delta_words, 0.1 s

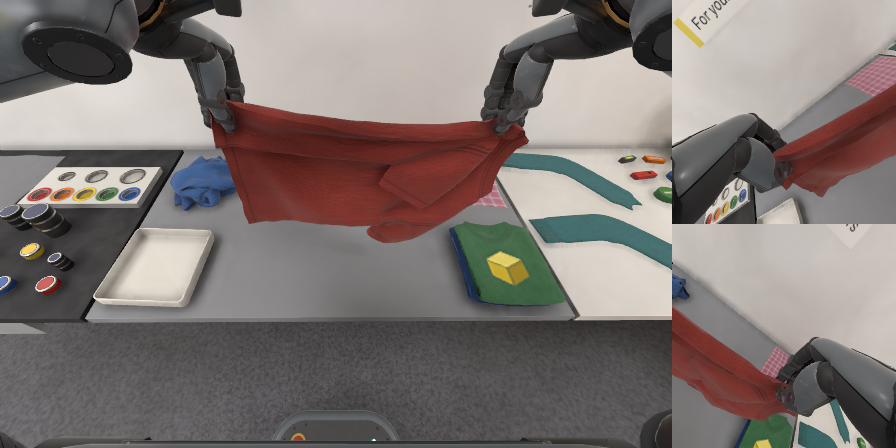R 220 192 339, 0 100 -1, 0 1 100, 0, tips 16 42 122, 25 59 126, 6 58 126, -13 52 121. L -144 190 340, 0 100 1, 0 1 -100, 0, tips 18 -43 121, 25 -59 124, 6 -58 124, -13 -53 121. Base. Head 0 50. Camera 1333, 0 77 64, 100 0 0

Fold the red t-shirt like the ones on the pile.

R left 22 down 8 away 1 tipaway 0t505529485i498476489m500486493r500499499 L left 22 down 8 away 1 tipaway 0t504474486i498519492m500510495r500500500 B500500500
